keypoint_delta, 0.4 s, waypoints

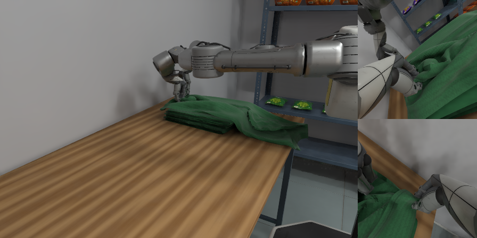R 38 394 1427, 21 97 -12, -83 24 51, 0, tips 17 43 135, 25 59 136, 6 58 136, -11 52 131. L 0 399 1268, 1 100 0, -49 0 -87, 0, tips 18 -46 132, 24 -62 135, 6 -62 135, -11 -58 132. Base. Camera 475, 0 36 93, 100 0 0

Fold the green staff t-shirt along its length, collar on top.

R500500500504500498496502502t501513497i500494497m500495498r500500500 L497483498t501488495i499511496m500505498r500501500 B500500500
